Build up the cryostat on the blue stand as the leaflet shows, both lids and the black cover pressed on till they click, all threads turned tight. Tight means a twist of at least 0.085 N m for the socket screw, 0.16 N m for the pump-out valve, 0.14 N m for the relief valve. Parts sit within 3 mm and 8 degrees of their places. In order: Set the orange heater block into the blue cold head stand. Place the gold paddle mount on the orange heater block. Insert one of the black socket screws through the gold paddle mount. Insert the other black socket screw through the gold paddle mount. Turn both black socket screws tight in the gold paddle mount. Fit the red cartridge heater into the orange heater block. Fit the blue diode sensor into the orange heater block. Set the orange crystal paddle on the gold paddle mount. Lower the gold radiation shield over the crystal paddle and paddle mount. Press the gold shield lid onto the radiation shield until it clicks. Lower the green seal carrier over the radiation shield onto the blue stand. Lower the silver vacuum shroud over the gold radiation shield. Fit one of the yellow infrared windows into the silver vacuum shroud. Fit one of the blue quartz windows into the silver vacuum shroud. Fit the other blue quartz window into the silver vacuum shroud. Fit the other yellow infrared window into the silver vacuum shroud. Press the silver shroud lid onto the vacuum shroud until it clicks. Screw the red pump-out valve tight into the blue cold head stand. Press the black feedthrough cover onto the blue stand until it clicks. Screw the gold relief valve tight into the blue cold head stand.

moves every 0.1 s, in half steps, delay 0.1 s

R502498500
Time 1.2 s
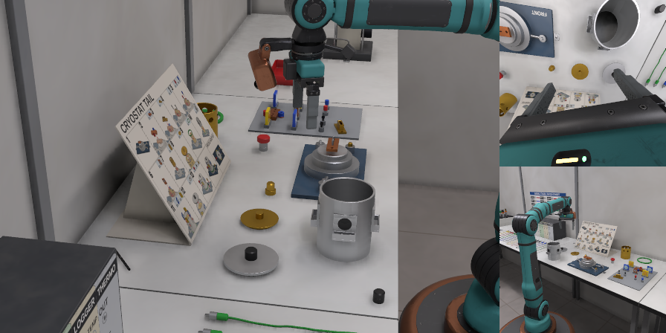C525 R533640604500600500517500401110

E509506
E530518
E551530
E558534
E543526
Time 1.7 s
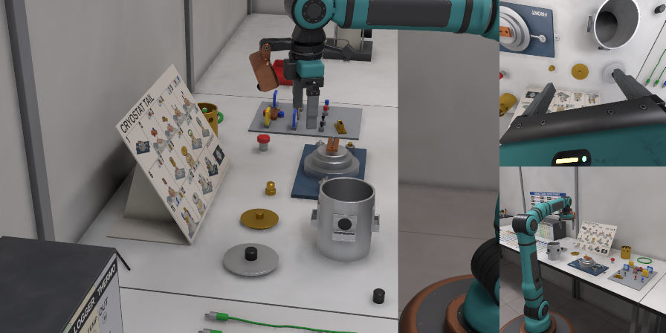C525 R532640603500600500517500401110

hold
hold
hold
hold
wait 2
R500508536500494500460
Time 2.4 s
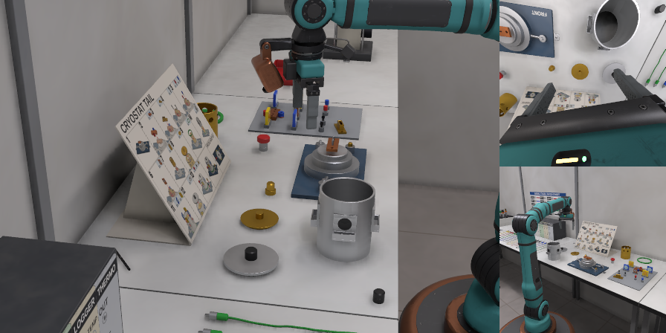C525 R532640603500600500517500401110

R498518573500486500460
R495530611500480500460
R495534627500476500468
R493538636501474502500
R494538637501472502500
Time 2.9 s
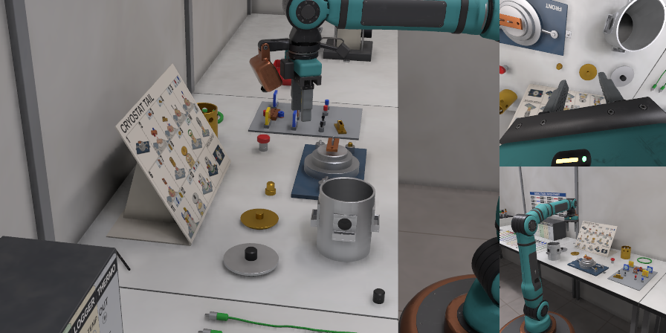C525 R532644618500600500526500403047

R494538639502472501500
R493538638502474501500
R493540640502474501500
R492540639502474501500
R492540639502472501500
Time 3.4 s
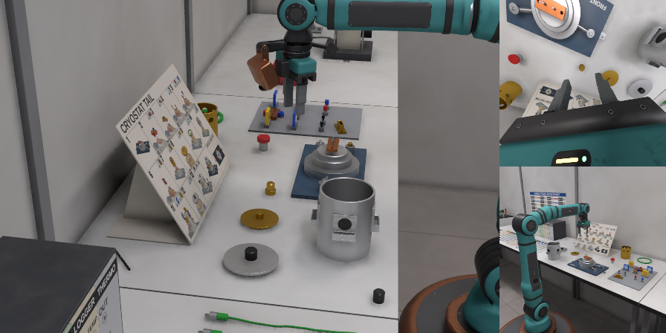C525 R530653647500600500544500410046

R493540638502472501500
R492542638502472501500
R494540637503472499500
R493540637503472500500
R492540638503472500500
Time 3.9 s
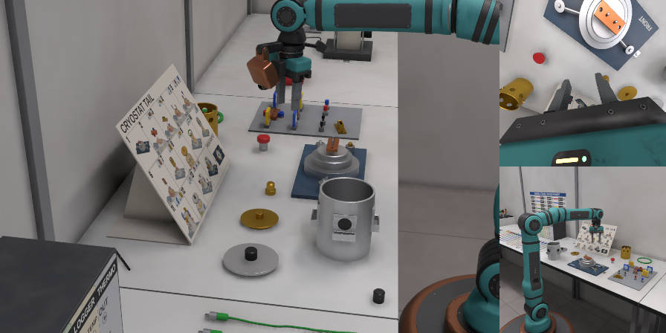C525 R528661676499600499561500421046

R493540638502472501500
R493540638501470501500
R493540637503468500500
R493538637503468500500
R494540636503468500500
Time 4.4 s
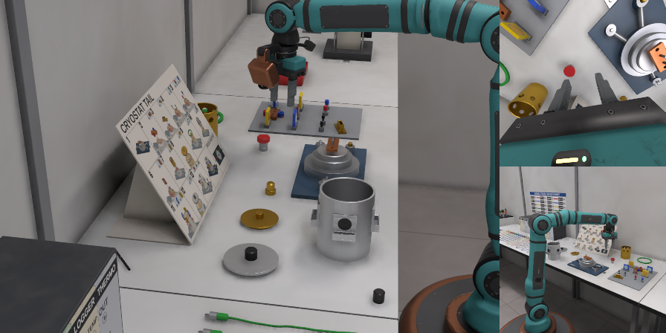C525 R526670705499600500577501436046

R494540635502468499500
R494538635502468499500
R493538636502466499500
R492536637500466500500
R492536633500466500500
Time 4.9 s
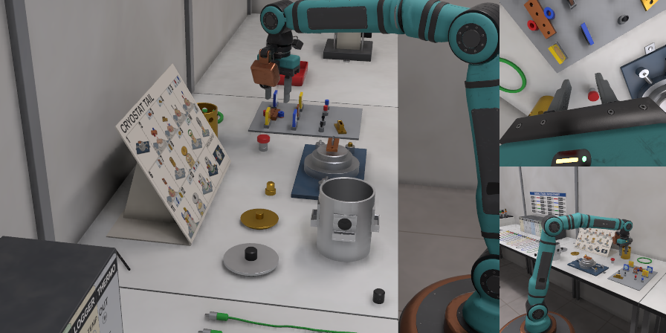C525 R524679734499600500590500456046

R494540618502472499500
R498546597502476499500
R499550561502484499500
R501550531
R501536510
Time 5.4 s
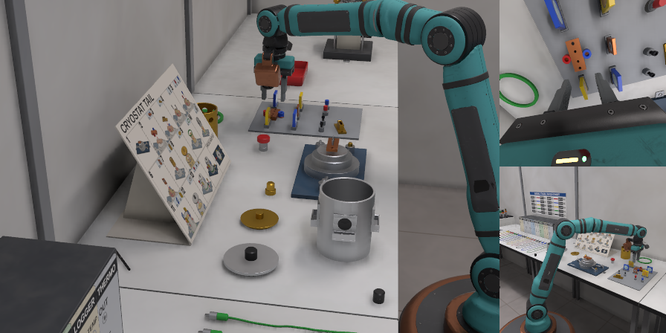C525 R523689757500600499597500475046

hold
hold
hold
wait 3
R503494497
hold
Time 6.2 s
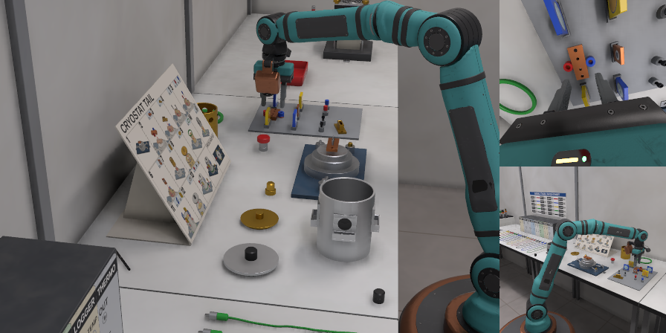C525 R522693759500600500597500476046

hold
hold
R501496498
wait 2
R502510500
R500524500
R498536500
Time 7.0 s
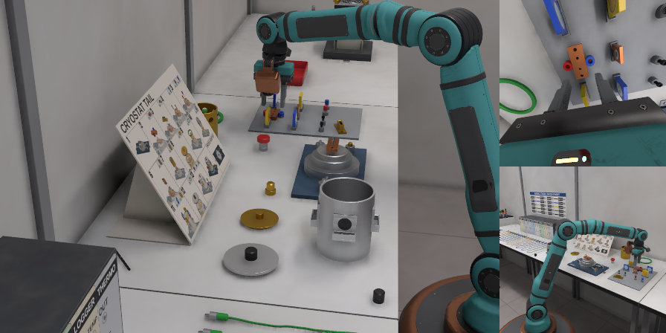C525 R522693758500600500597500476046

R498538500
R500536500
R502532500
R502522500
hold
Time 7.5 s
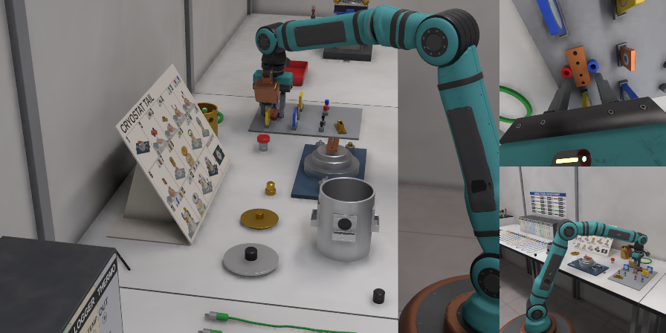C525 R522701759500600500597500476046

hold
hold
R501496498500500500460
R501496498500500500460
R501496498500500500460
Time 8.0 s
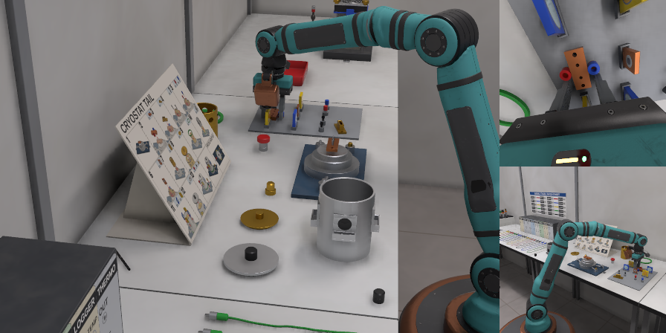C525 R522703759500600500597500476032

R504496499500500500490
R504496499500500500490
R502496500500500500490
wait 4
R505474497502502500500
R509450494502510500500
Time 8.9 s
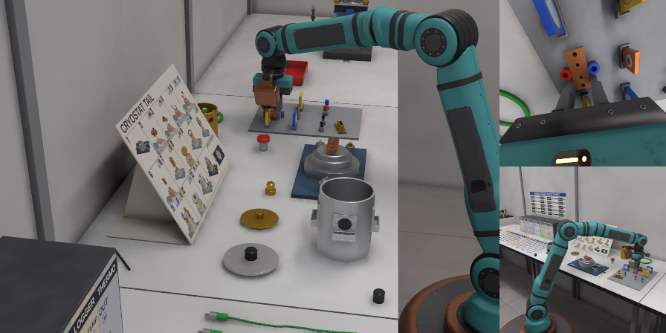C525 R522703759500600500597500476028

R519424487503530497500
R529412478503552497500
R538416467503570495500
R541422457502578495500
R541436449502580495500
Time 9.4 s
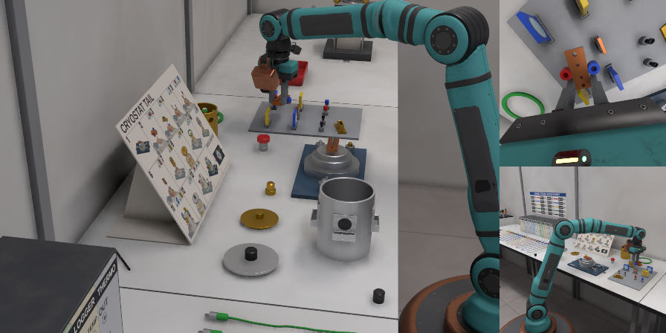C525 R527689755503600501585498448028

R539444441500580497500
R539454433501582499500
R539458425500582500500
R537464421502582501500
R535470417501582503500
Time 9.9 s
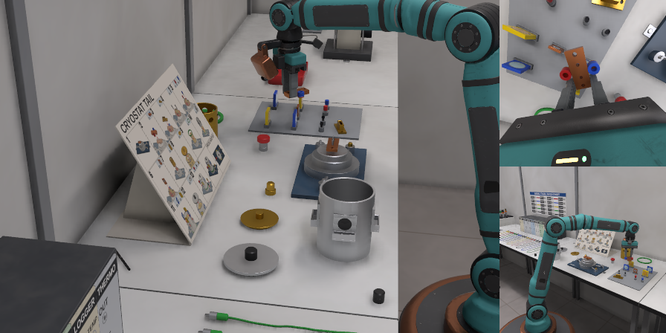C525 R535679742504600499541498409028

R535474413501582503500
R535476410501582502500
R535480410502582500500
R534482410502582500500
R534484409500582500500
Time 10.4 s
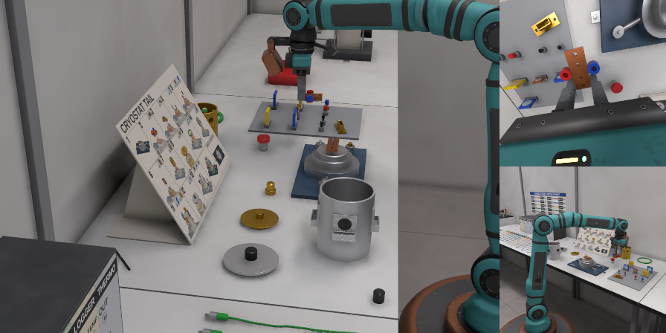C525 R542674724502600499482499402028

R533484408500582502500
R533486406501582502500
R533486407503580501500
R534486407502580499500
R534488407500582500500
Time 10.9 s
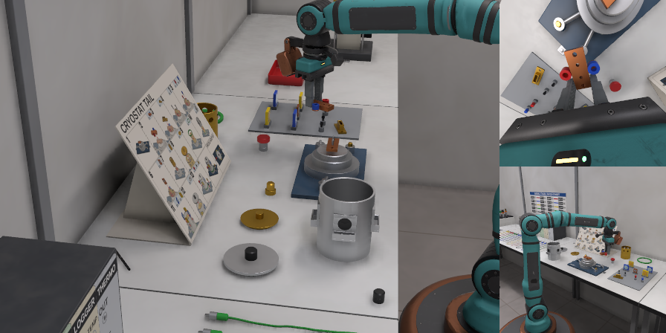C525 R548672705500600499430500428028

R533488408500582500500
R532486410500582500500
R533486411500582500500
R532488416500582500500
R529496423500576500500
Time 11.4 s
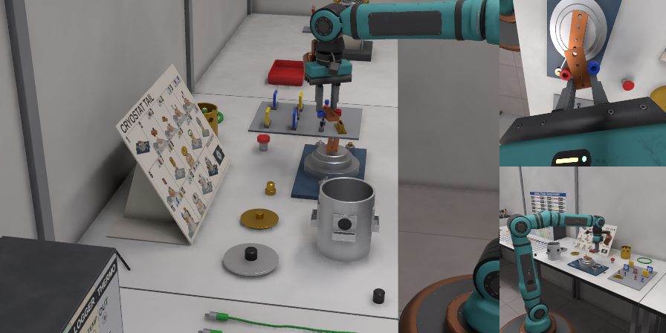C525 R554670686500600499402500480028

R526506433498566500500
R517522452498546500500
R510532471498528500500
R504528487
hold
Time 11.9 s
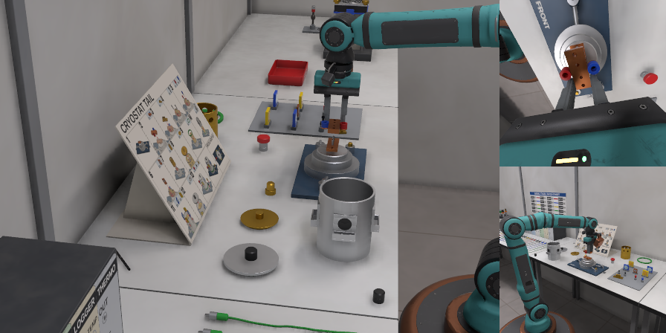C525 R558674675500600499402500518028

R504502499500502500500
hold
hold
hold
R500506500502498500500
R500516500
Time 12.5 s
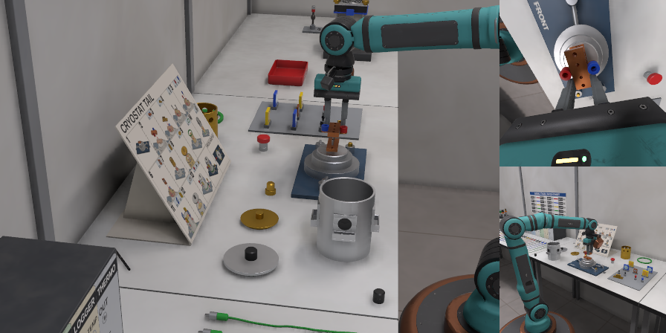C525 R558675675500600499402500520028

R500522500
R502522500
R502520500
R502518500
R502518500
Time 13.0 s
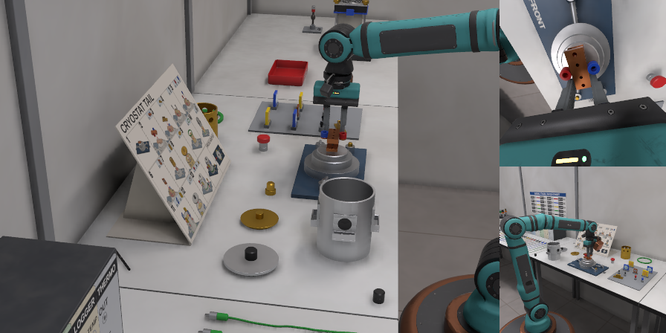C525 R558680675500600500402500519028

R502516498
hold
hold
R502498500
hold
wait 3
